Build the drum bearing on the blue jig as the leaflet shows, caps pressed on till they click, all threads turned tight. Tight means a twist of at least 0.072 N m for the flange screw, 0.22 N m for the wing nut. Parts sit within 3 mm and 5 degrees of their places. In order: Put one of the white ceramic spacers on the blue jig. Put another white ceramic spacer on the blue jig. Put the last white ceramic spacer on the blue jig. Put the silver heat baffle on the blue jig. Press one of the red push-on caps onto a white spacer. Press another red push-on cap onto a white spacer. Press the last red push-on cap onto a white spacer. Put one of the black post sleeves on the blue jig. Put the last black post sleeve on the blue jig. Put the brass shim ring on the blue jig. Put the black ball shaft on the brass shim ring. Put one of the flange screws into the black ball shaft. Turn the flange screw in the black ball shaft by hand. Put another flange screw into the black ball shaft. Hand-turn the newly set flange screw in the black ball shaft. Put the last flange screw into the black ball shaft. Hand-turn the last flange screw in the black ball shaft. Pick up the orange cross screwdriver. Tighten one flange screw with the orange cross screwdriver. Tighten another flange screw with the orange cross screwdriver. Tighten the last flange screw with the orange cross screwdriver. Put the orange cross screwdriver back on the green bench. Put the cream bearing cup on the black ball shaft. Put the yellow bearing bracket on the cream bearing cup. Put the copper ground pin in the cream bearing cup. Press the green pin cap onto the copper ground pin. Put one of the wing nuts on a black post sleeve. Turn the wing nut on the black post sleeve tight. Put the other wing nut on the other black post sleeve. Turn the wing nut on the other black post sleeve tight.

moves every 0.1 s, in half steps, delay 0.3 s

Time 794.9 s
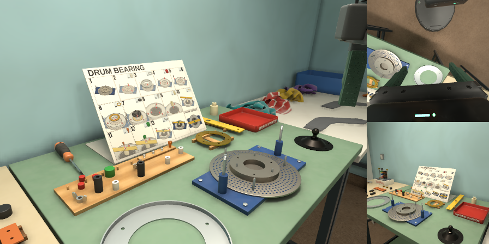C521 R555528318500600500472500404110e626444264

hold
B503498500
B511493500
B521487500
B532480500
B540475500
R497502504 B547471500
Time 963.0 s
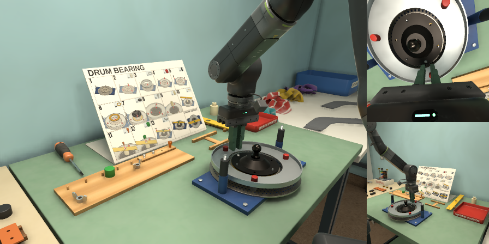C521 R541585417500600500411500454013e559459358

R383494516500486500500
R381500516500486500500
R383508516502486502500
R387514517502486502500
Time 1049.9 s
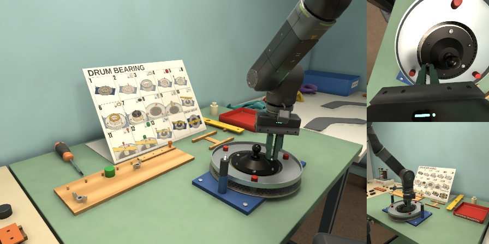C521 R567590411500600500401500514007e570456358

R503502493500596500500
R503502493500604500500
R502502492500604502500
R502502492500604502500
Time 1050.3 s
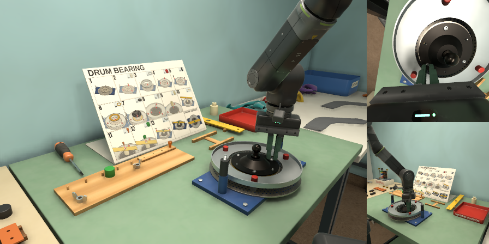C521 R568590411500600500407500537007e570456357

R500502492500606500500
R500502492500606500500
R498502491500604500500
R495502493500604500500
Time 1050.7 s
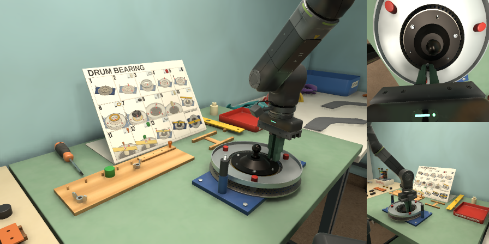C521 R569590410500600500459500591007e570456357

R495502493500606500500
R495502495502606502510
R494502497502578500505
R496502499500536500500
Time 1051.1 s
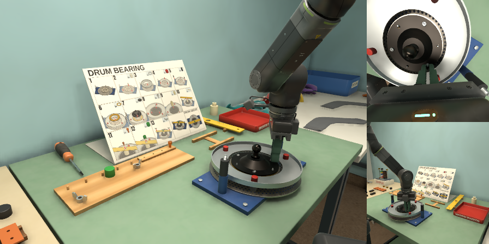C521 R569590408501600500535500594007e570455356

hold
hold
hold
hold
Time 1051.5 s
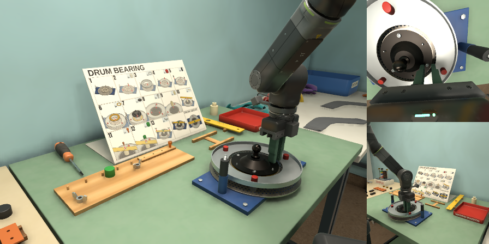C521 R569590408500600500578500562017e570455356

R498500500502470500500
R500498502502422500500
R502496500500392500500
R504496503500384500500
